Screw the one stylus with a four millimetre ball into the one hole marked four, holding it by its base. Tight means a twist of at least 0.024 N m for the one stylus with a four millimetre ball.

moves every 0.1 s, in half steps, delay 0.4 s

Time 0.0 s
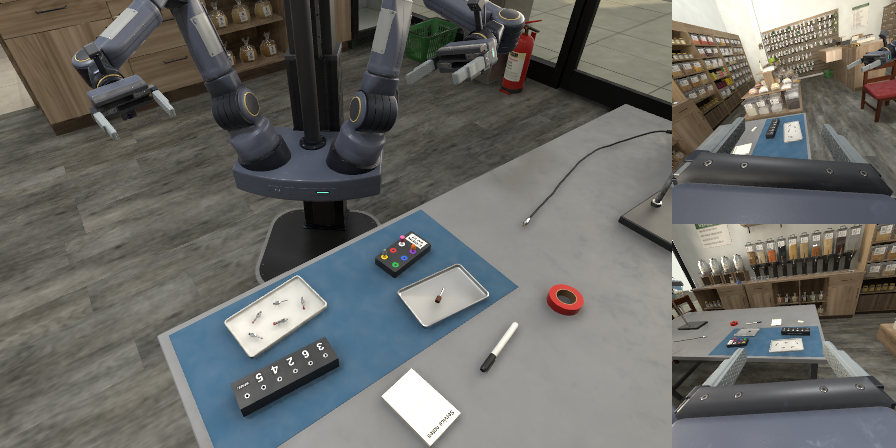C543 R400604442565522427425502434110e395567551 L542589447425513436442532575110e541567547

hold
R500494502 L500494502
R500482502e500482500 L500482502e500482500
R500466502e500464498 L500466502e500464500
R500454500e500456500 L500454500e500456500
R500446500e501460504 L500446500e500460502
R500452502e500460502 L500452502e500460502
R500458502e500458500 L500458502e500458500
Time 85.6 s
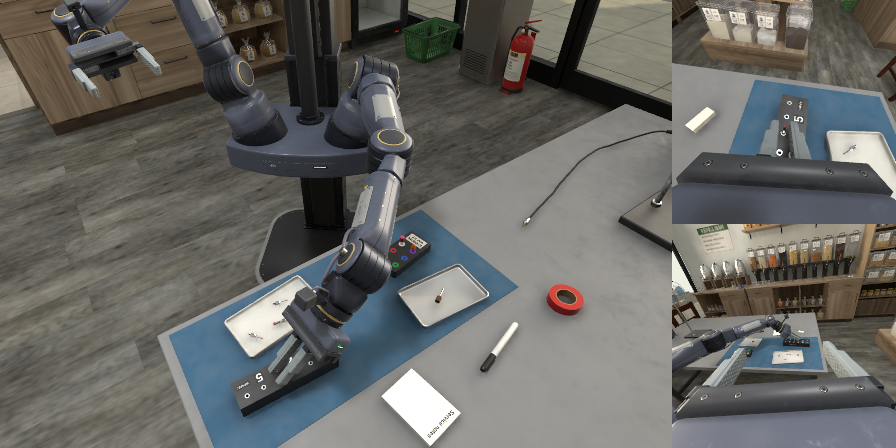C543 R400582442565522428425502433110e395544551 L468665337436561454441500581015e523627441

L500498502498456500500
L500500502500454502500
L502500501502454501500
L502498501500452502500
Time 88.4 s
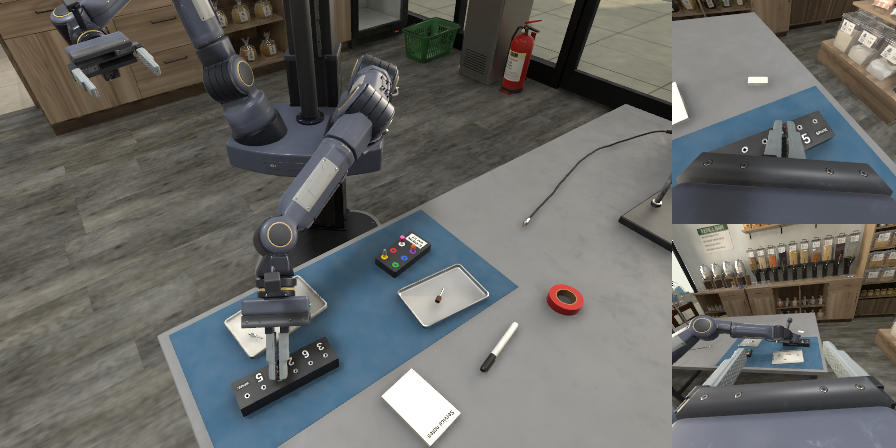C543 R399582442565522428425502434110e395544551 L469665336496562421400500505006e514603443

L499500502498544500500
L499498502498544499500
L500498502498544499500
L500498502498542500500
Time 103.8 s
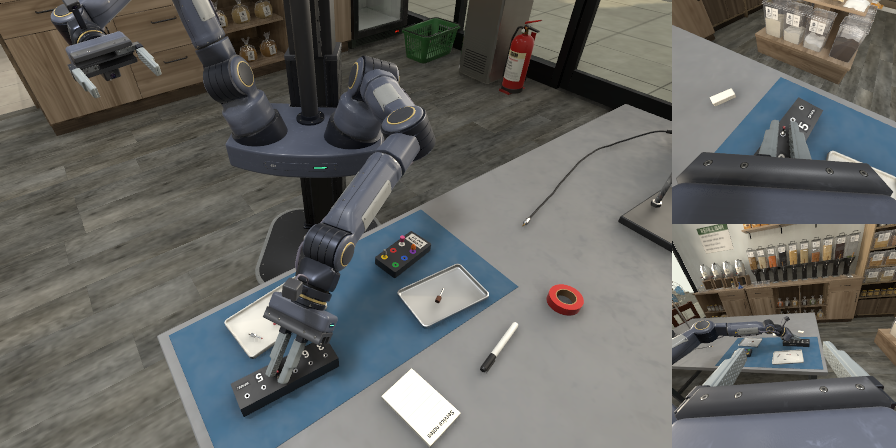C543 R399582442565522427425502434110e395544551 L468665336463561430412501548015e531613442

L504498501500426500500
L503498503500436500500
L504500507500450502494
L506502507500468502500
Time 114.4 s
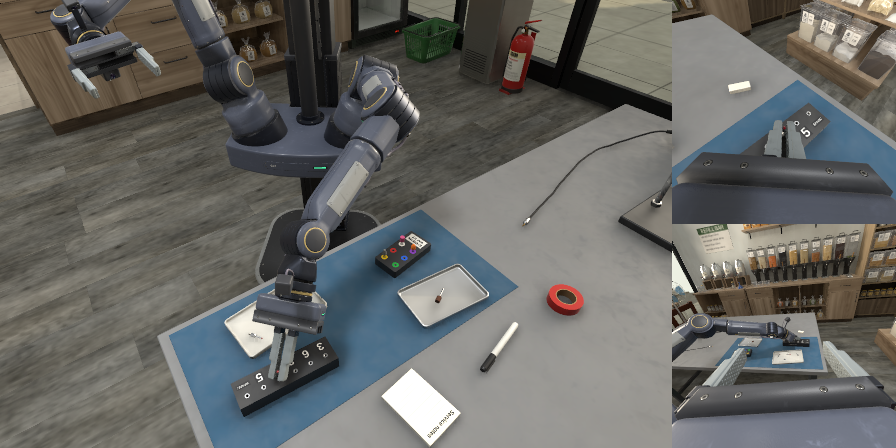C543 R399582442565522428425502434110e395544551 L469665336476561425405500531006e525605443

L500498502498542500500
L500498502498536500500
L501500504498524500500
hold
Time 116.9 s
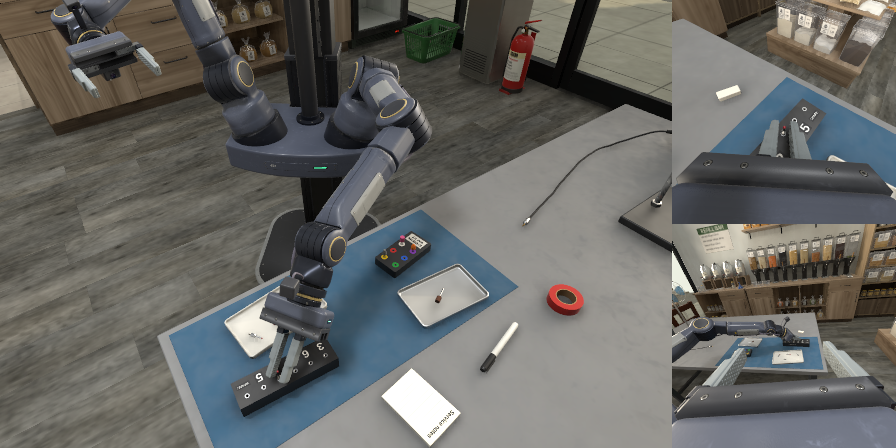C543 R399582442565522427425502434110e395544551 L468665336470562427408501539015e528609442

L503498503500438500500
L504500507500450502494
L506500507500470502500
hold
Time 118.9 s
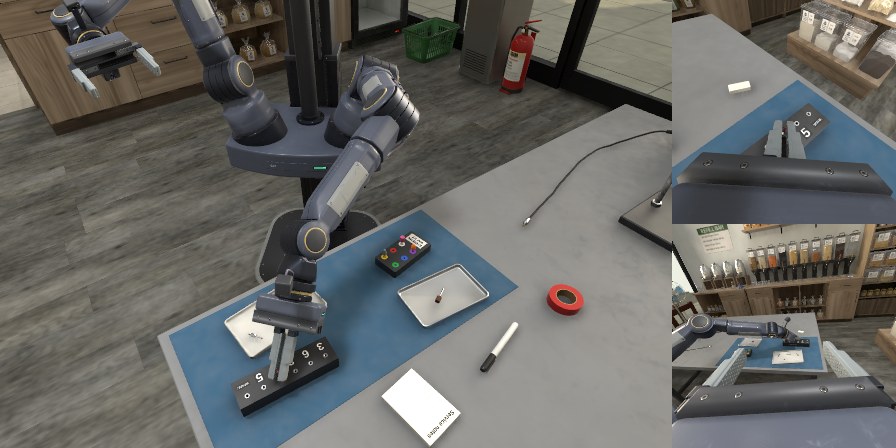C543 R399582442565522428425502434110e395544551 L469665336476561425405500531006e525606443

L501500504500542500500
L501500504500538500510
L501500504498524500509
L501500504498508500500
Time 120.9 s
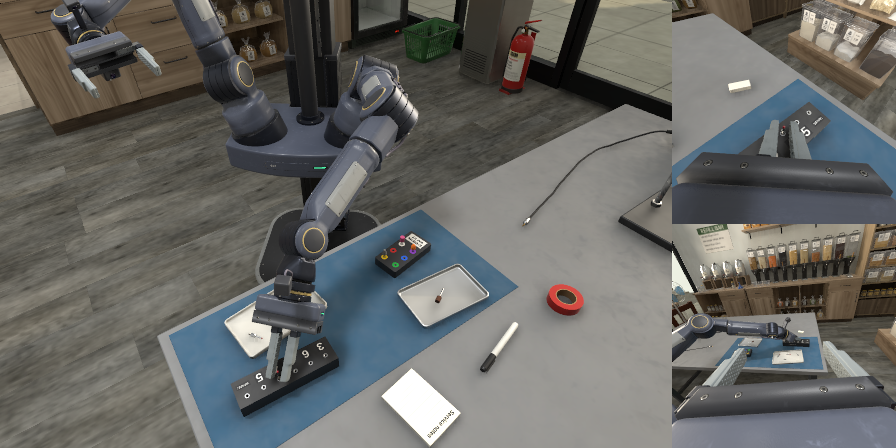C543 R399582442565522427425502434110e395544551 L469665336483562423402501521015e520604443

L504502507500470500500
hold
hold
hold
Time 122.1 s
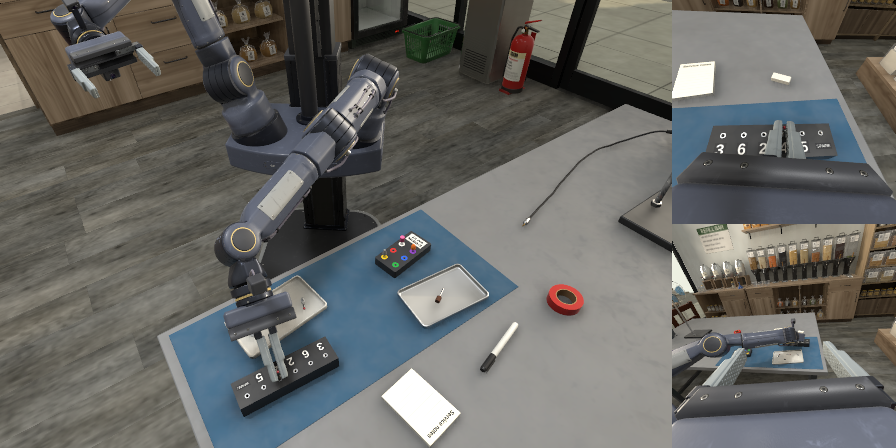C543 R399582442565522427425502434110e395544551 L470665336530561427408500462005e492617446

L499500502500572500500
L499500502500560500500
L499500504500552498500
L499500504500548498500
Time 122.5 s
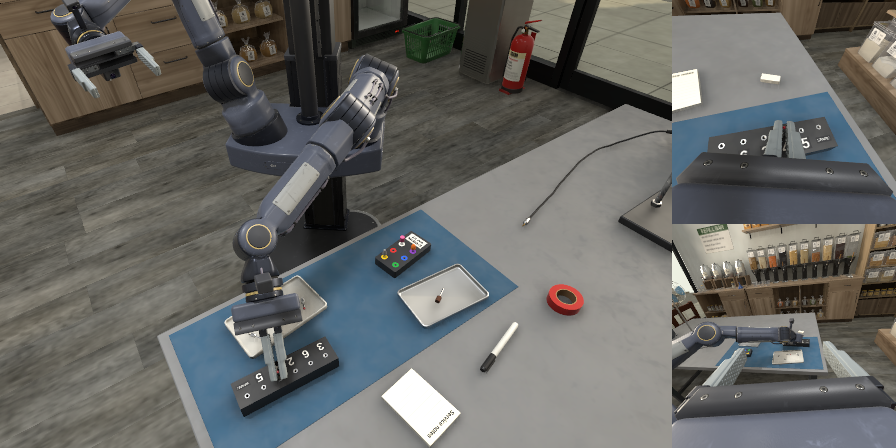C543 R399582442565522428425502433110e395544551 L469665336513561422401500484005e505607444

L499500502500546500500
L499500502500546500500
L499498502500546498500
Re499500496 L499498502498544499500e489568497
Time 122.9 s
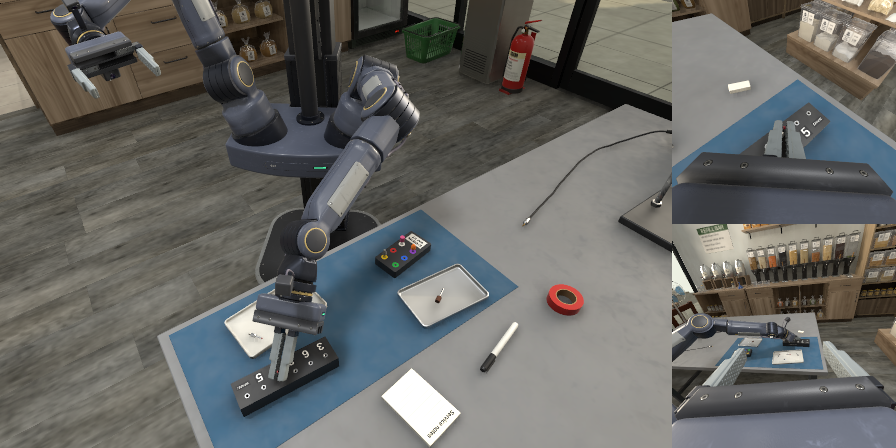C543 R399582442565522428425503434110e395544551 L469665336475562425405500531005e525605443

L500498502498540500500
L500498502499536502500
L501500504498524500500
hold
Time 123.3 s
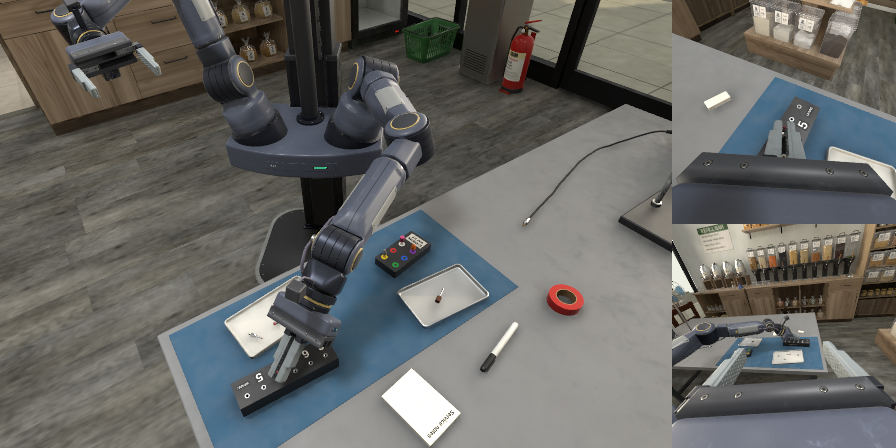C543 R400582442565522428425502434110e395544551 L468665337452562439421500562006e533620442

hold
hold
L502500501500500500510
L502500501500500500509
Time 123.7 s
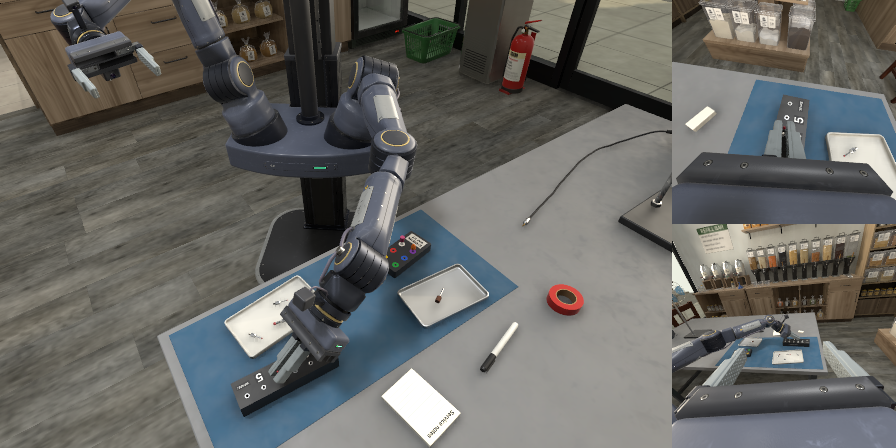C543 R399582442565522427425502434110e395544551 L468665337437561453440500580006e524627441

hold
hold
hold
L499496504
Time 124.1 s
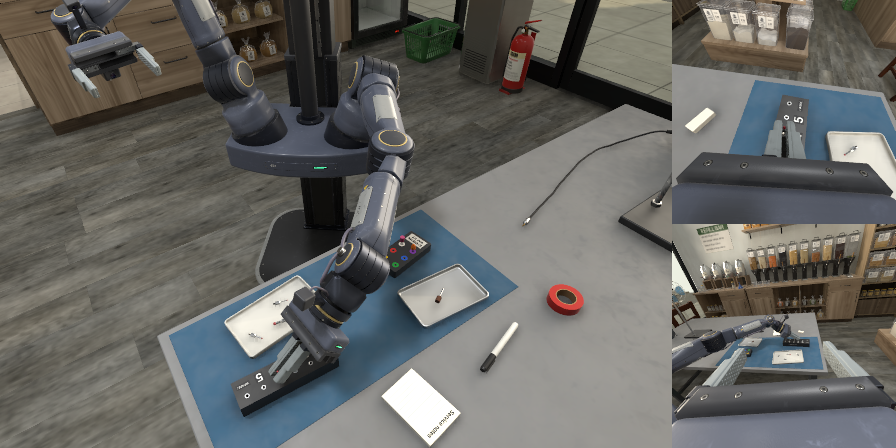C543 R399582442565522427425502434110e395544551 L468665337436561453441500581006e523627441

L501496504500498500500
L502496500500484500500
L502496500500470500500
L502496501500462500500
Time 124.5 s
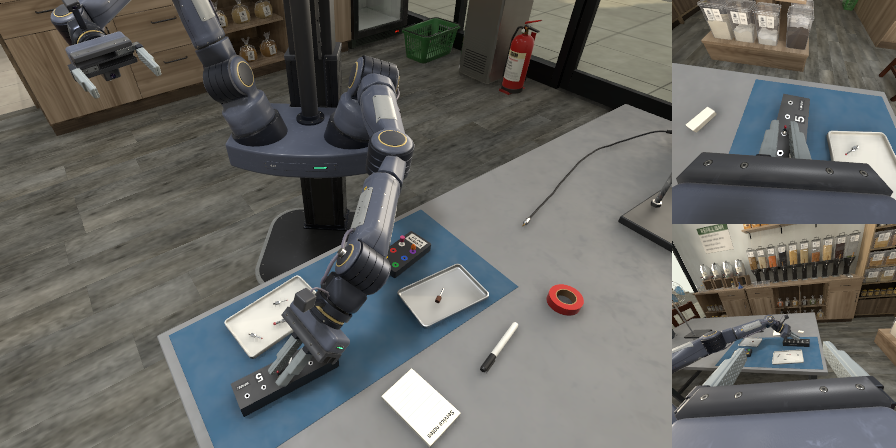C543 R399582442565522428425502434110e395544551 L468665337437561453441500580015e523627441

L502498501500458500500
L500500502500454500500e499434502
L501500504500454502500
L504498501500454502500
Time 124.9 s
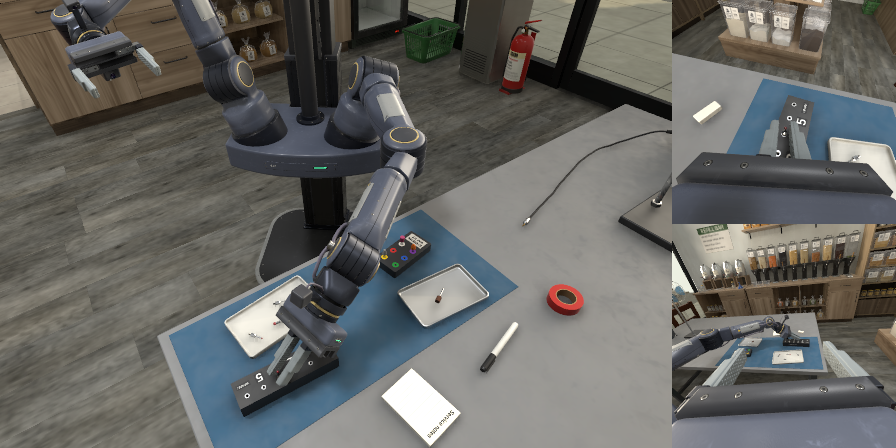C543 R399582442565522428425502434110e395544551 L468665336445562444429500570015e530626441

L504498501500452502500
L504496501500450500500
L506496500500444500500
L506498500500432500500
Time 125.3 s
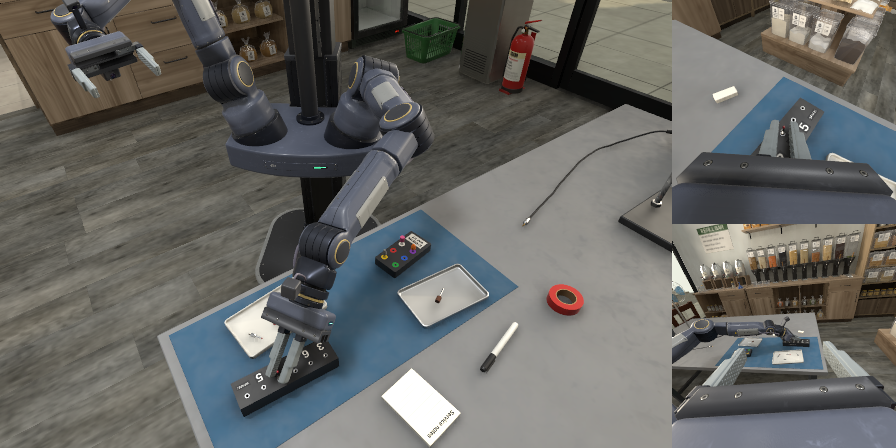C543 R399582442565522427425502434110e395544551 L468666336466562429410500543015e531613442

L504498501500426500500
L503498503500436500500
L505500505500452500494
L504502507500472502500
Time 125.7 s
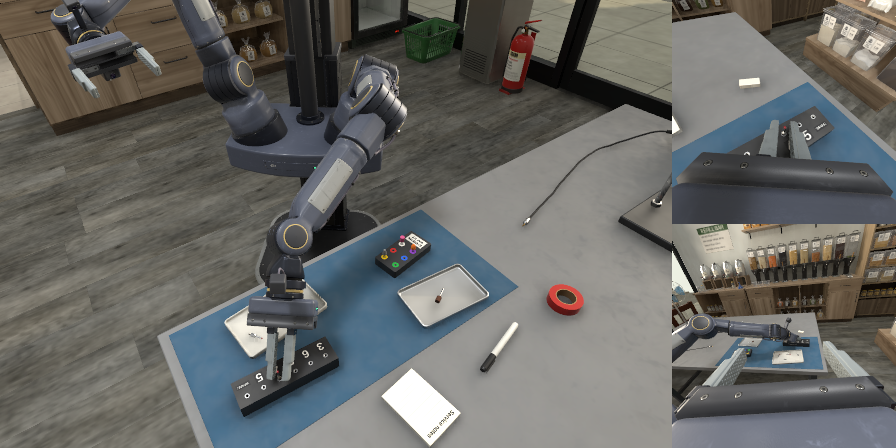C543 R399582442565522427425502434110e395544551 L469665336496561421400500505015e517603443

hold
hold
L503500503500498500497
hold
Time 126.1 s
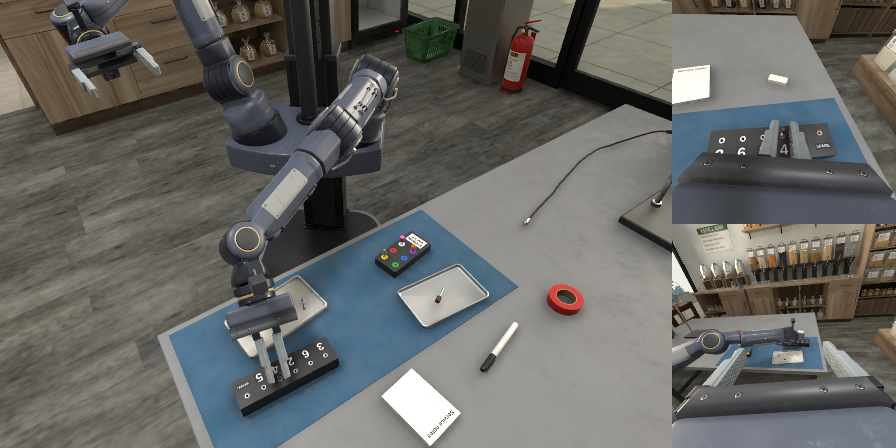C543 R399582442565522427425503434110e395544551 L470665336528561426407500464015e495615445

L502500501500502500500
L502498500500518500500
L500498500500534500497
L500500500500550500500
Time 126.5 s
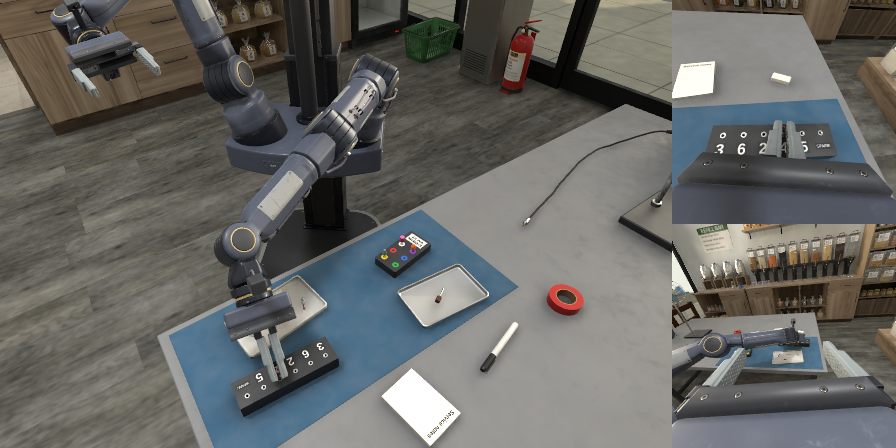C543 R399582442565522427425502434110e395544551 L470665336530561427408500461006e492617446

L498500500500568500500
L499502502500570500500
L499500502500562500500
L499502502502550500500
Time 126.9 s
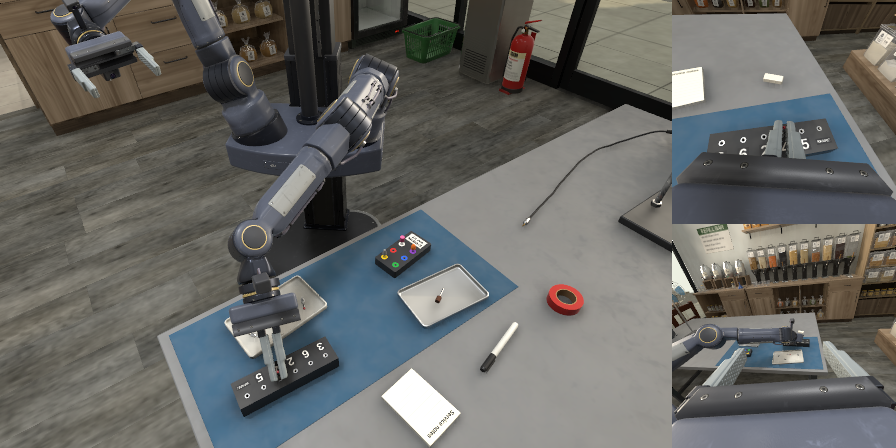C543 R399582442565522428425502433110e395544551 L469665336517561423402500479005e500610444

L497500503500548498500
L499500502500548498500
L499500502500546500500
L499498502498544500500
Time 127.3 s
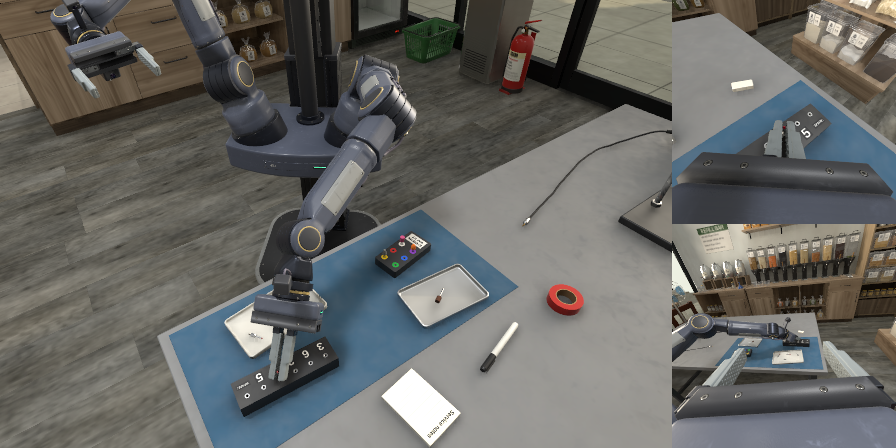C543 R399582442565522428425502434110e395544551 L469665336479562424404500526005e521604443

L499498502498544500500
L500498502498542500500
L500498502498536500510
L501500504498524500500
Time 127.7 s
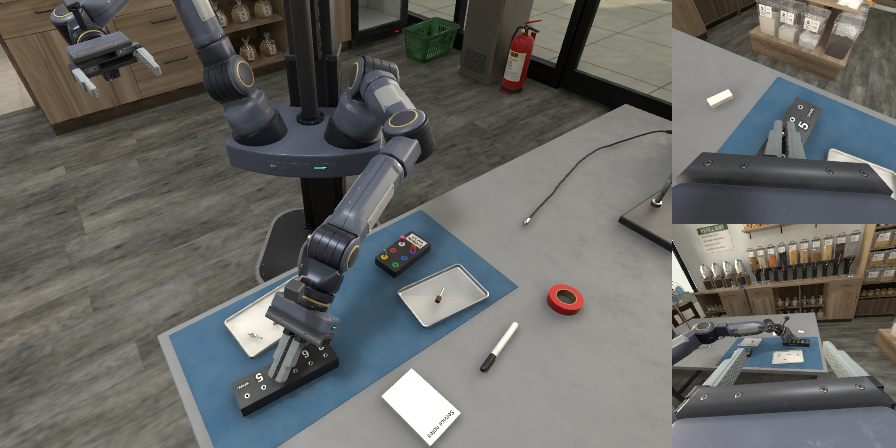C543 R400582442565522428425502434110e395544551 L468665336454562436419500558005e533617442

hold
hold
hold
hold
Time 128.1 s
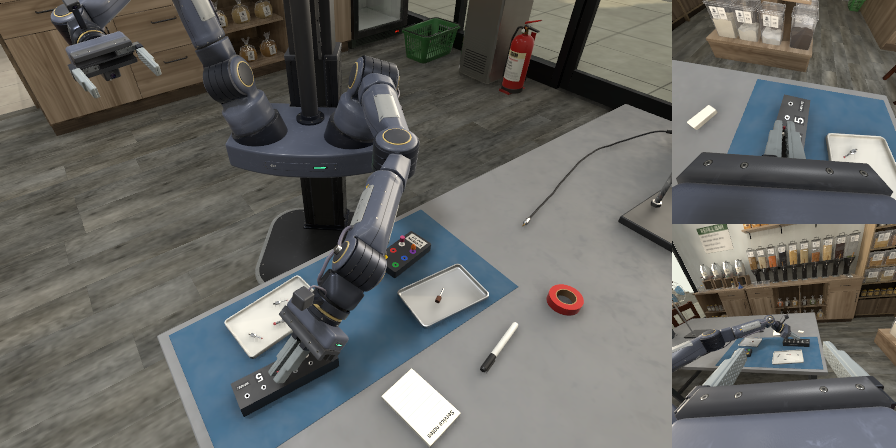C543 R399582442565522427425502434110e395544551 L468665337437562452439500580005e526627441

L500496502500498500500
L502496500500484500500
L504498499500470500500
L502498501500462500500
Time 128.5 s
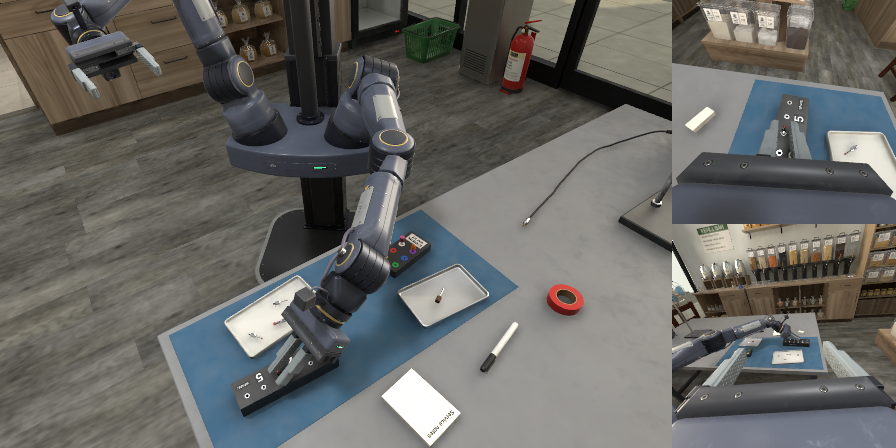C543 R400582442565522428425502433110e395544551 L468665337437561453440500580015e524627441

L500498502500458500500
L500498502500456500500
L500498502500454500500
L504498501500452502500
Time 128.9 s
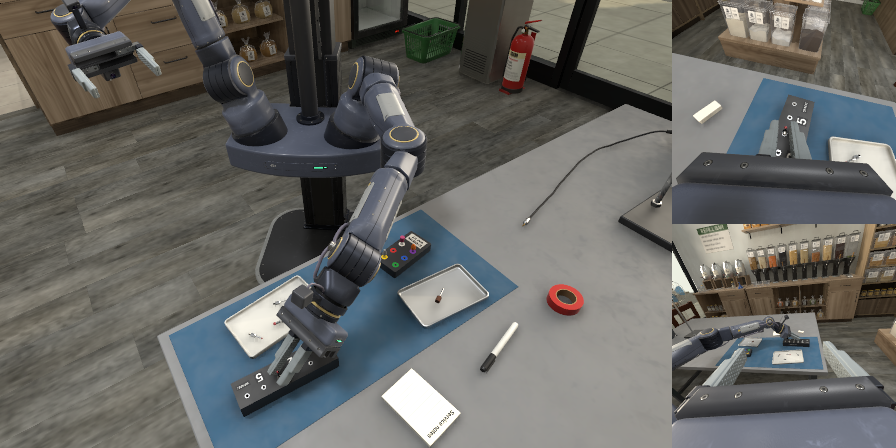C543 R400582442565522428425502434110e395544551 L468665336445562444429500570015e531626441

L504498501500452502500
L504498501500452502500
L504498501500444500500
L508498500500432500500
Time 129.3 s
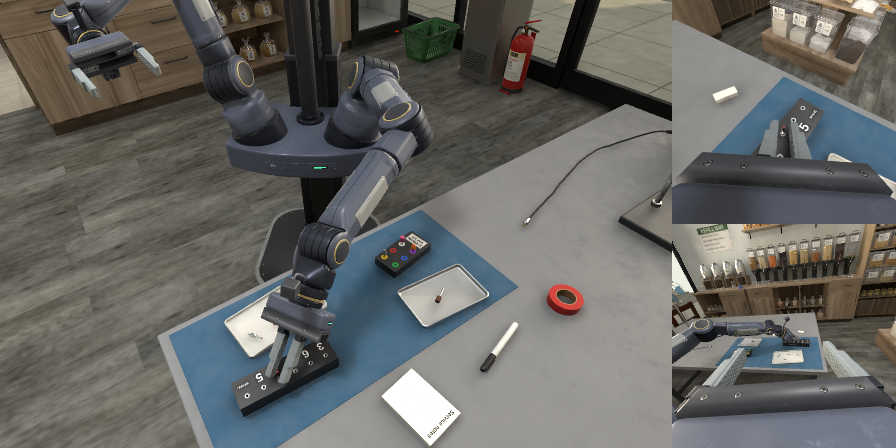C543 R399582442565522427425502434110e395544551 L468665336467562429410501543015e531613442

L504496501500426500500
L503496503500438500500
L503500505500450500494
L506502507500470500500
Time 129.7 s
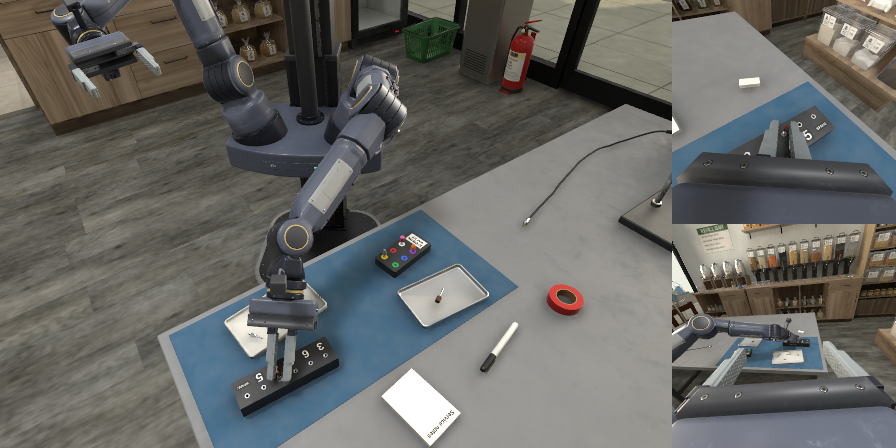C543 R400582442565522427425502434110e395544551 L469665336496562421400500505015e517603443

L502504508500490502494
hold
L503500503500500500497
hold
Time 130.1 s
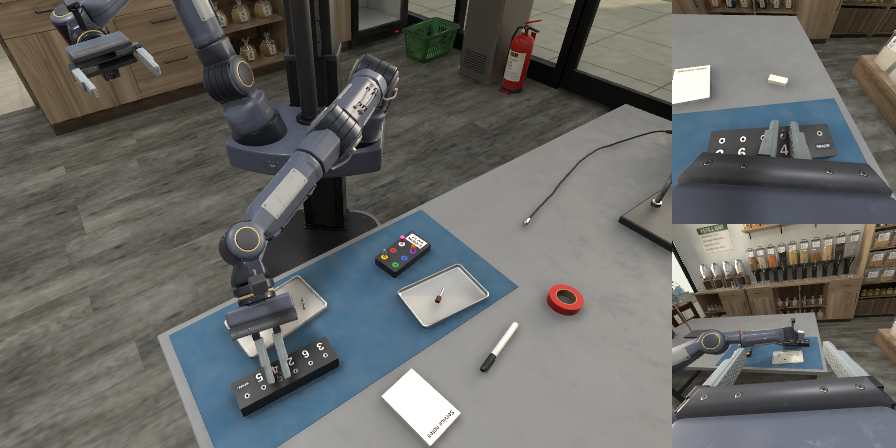C543 R399582442565522427425502434110e395544551 L470665336529561426407500464015e495615445

L502498501500502500500
L500498502500516500500
L500498500500532500497
L500500500500550502500
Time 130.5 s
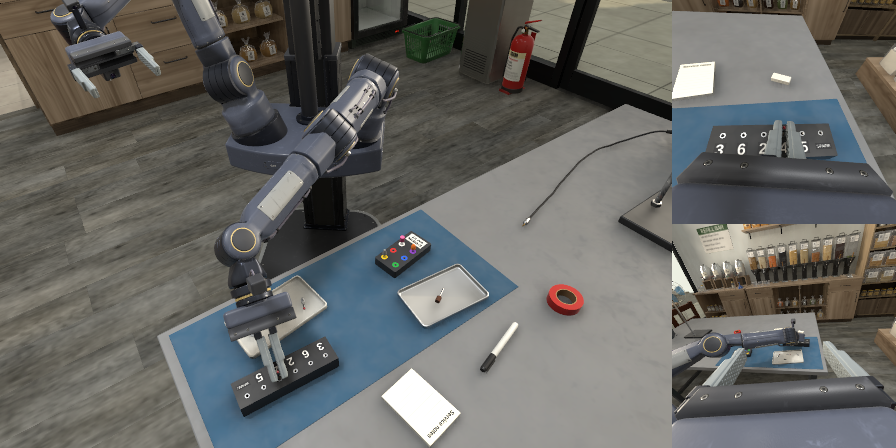C543 R399582442565522427425502434110e395544551 L470665336530561427408500462006e492617446

L498500500502568500500
L499500502502572500500
L499500504500562500500
L499500504500552498500
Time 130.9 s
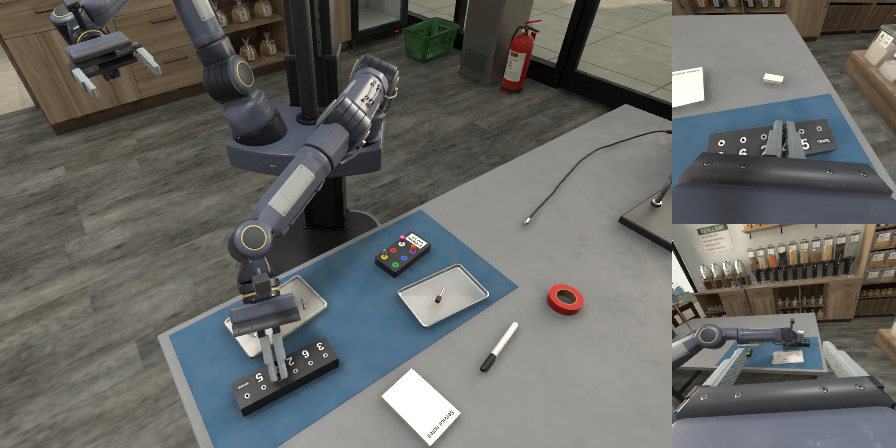C543 R399582442565522428425502433110e395544551 L470665336518561423403500478005e500610444

L497500505500548498500
L499500504500546500500
L499500502500546500500
L499498502500544498500
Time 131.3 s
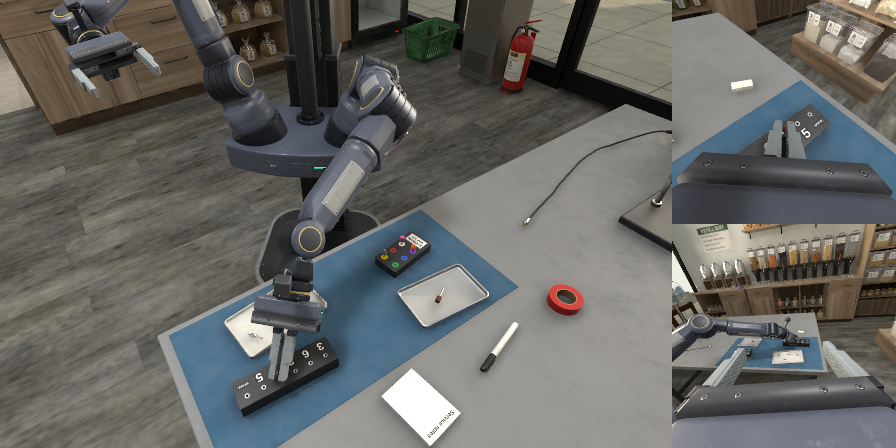C543 R399582442565522428425502434110e395544551 L469665336479561424404500527006e521604443

L499498502498544499500
L500498502498542500500
L500498502498538500500
L501500504498524500500
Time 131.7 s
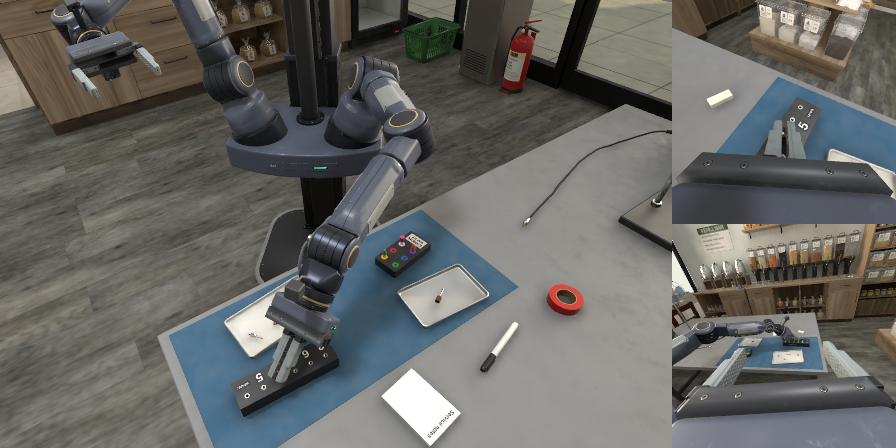C543 R400582442565522428425502434110e395544551 L468665336454562436419500558006e533617442

hold
hold
L503500503500500500500
hold
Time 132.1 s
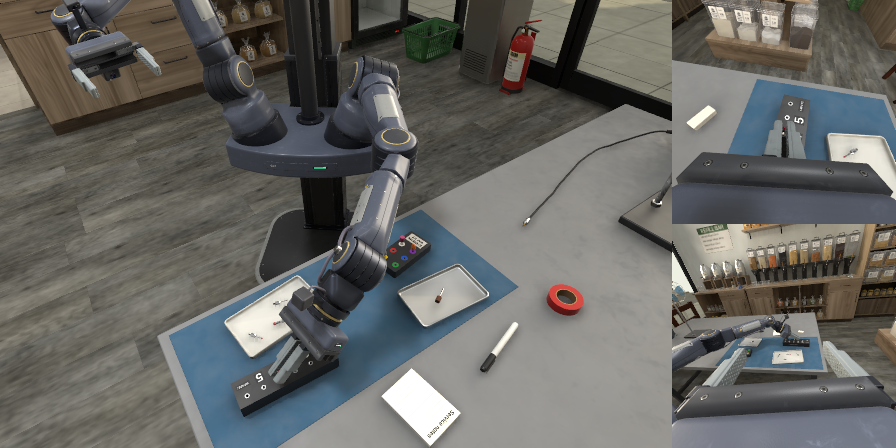C543 R399582442565522427425502434110e395544551 L468665337437562453440500580006e526626441

L503500503500500500510
L503500503500500500509
hold
hold
L500496502500498500500
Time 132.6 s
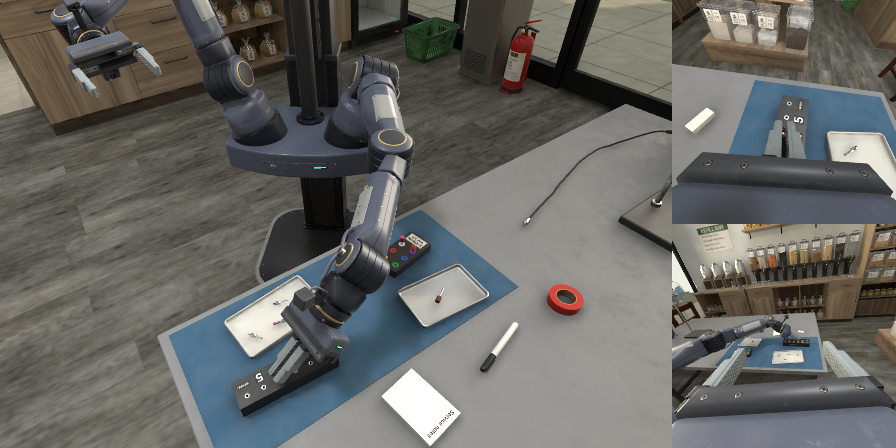C543 R399582442565522427425502434110e395544551 L468665337436561453441500580006e524627441

L500496500500484500500
L502496500500468500500
L502496501500462500500
L500498502500458500500
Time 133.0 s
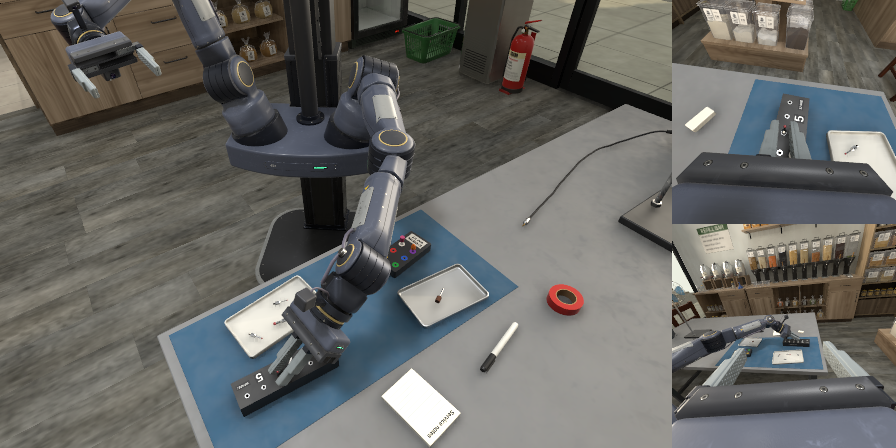C543 R399582442565522428425502434110e395544551 L468665337437561453441500580015e524627441

L502500501500454500500
L502498501500454500500
L502498501500454502500
L502498501500452502500
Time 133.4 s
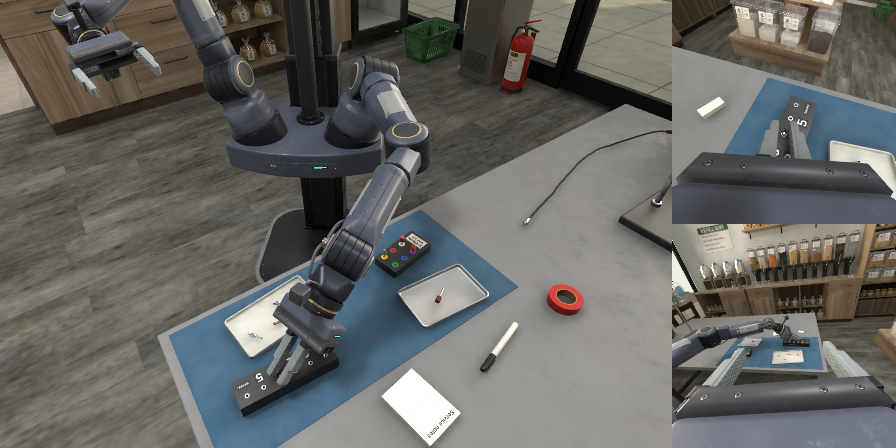C543 R400582442565522428425502434110e395544551 L468665336449562440424500564015e533624441

L504498501500452500500
L506496500500446500500
L508498500500430502500
L506498500500426502500
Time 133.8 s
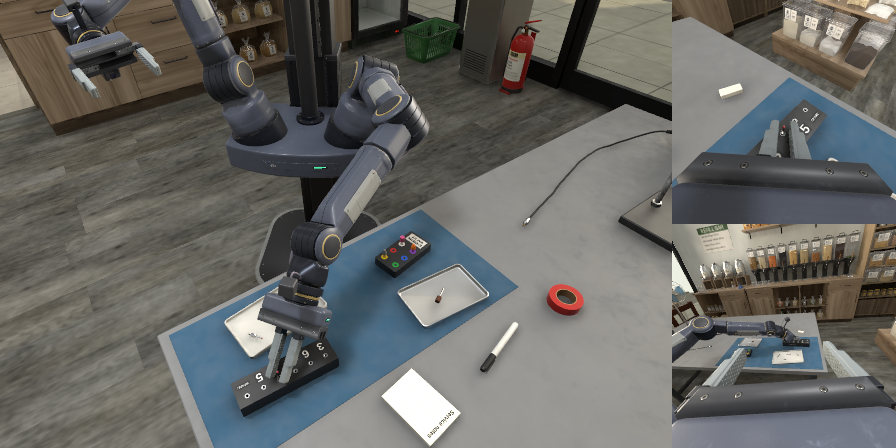C543 R399582442565522427425502434110e395544551 L468666336473561426406500535015e528609442

L501498504500436500500
L504500507500452500494
L504502507500472500500
L503502505500490500500
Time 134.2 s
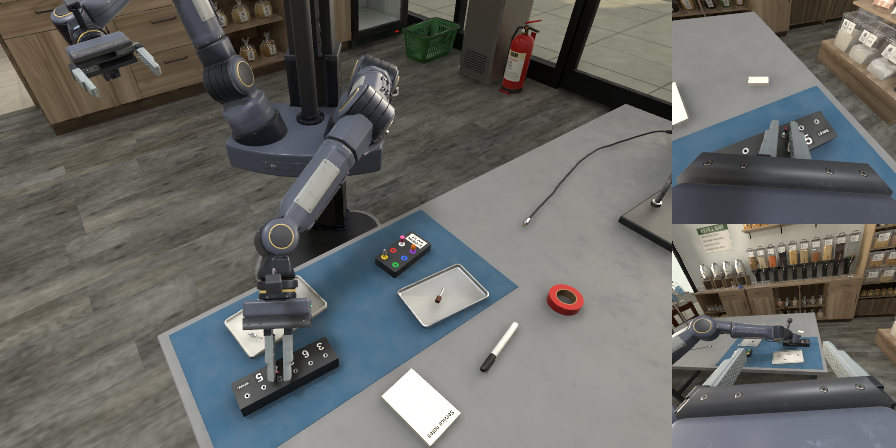C543 R400582442565522427425502434110e395544551 L470665336507561421400500490015e511604443

L505500505500496500497
hold
L503500503500500500497
hold
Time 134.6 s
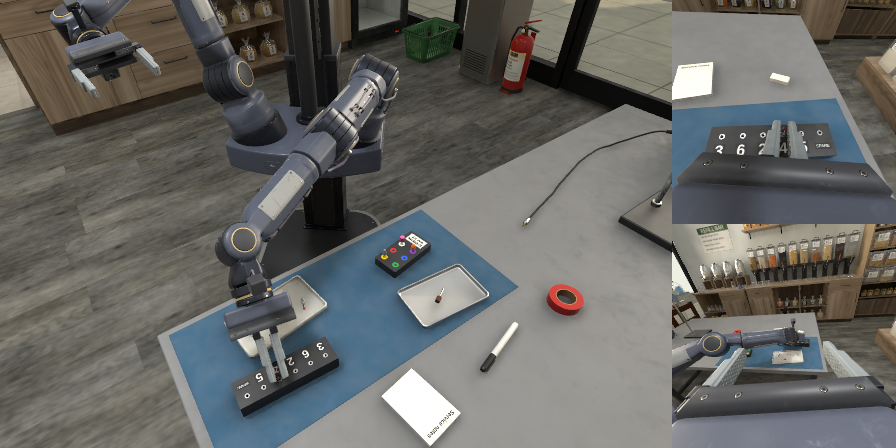C543 R399582442565522427425503434110e395544551 L470665336530561427407500462007e493616446

hold
L502498501502502500500
L500498502502516500500
L500498500500534500500
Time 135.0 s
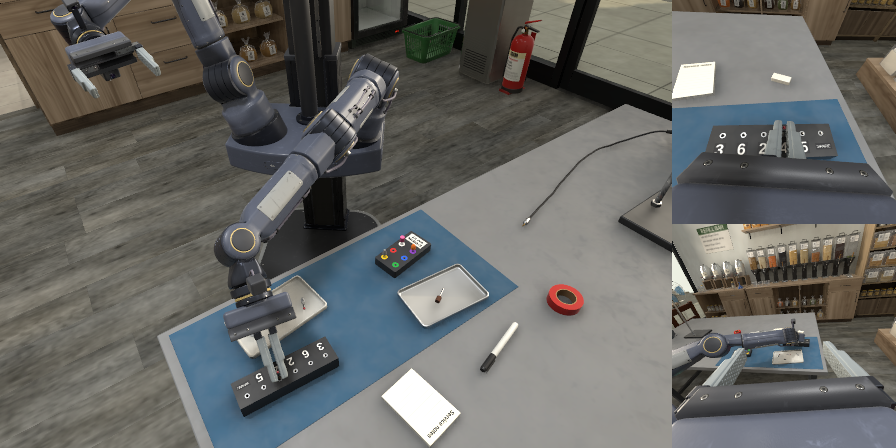C543 R399582442565522427425502434110e395544551 L470665336530561427408500462006e492617446

L500500500500550502500
L498500500500566502500
L499500502500572500500
L499500504500560500500
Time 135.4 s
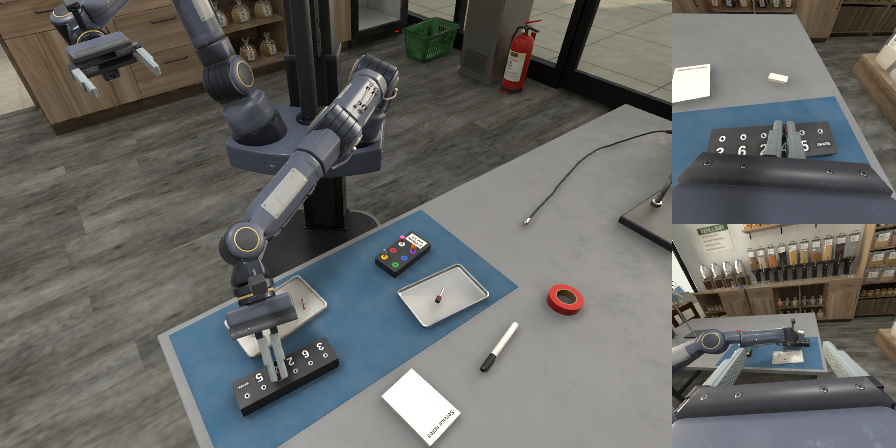C543 R399582442565522428425503433110e395544551 L470665336524561425405501470006e495614445

L499500504500550498500
L497500505500546498500
L499500504500548500500
L499500502500546500500
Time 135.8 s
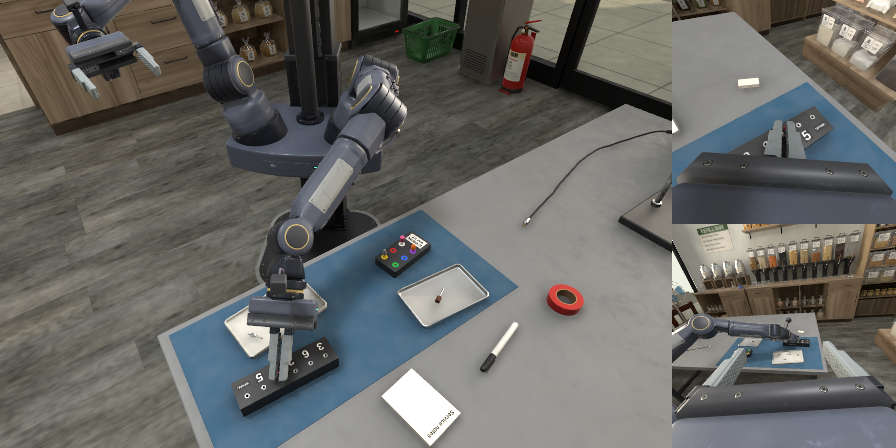C543 R399582442565522428425502434110e395544551 L469665336486561422402500518006e517603443

L499498502500544500500
L499498502500544498500
L500498502498542500500
L501498504498536500510
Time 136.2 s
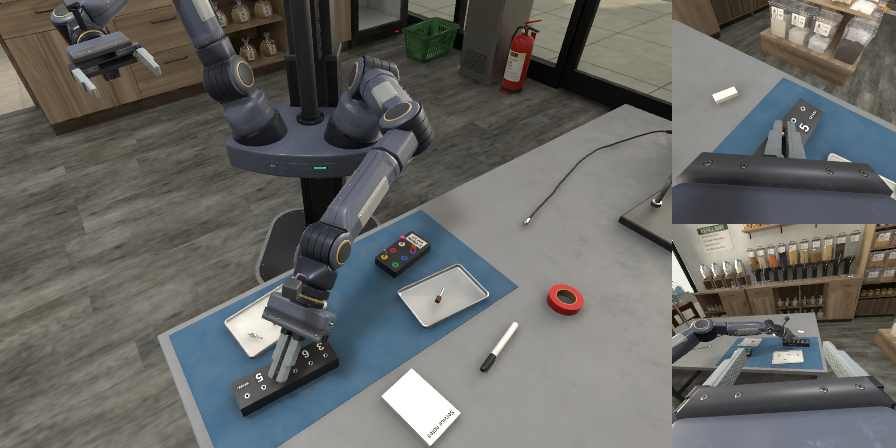C543 R399582442565522428425502433110e395544551 L468665336459562433414500551006e531613442

L501500504498524500509
hold
hold
hold
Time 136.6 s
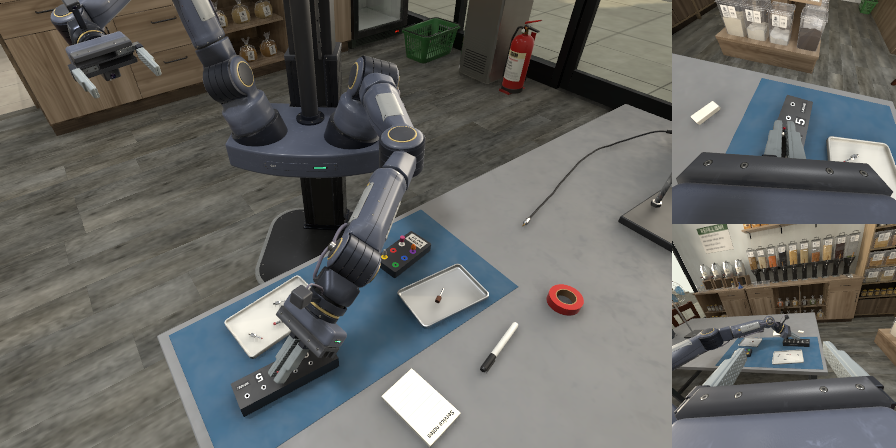C543 R399582442565522427425502434110e395544551 L468665337440562449435499576006e530625441

L502496500500484498500
L502496500500468500500
L504498501498462500500
L502498501500460500500
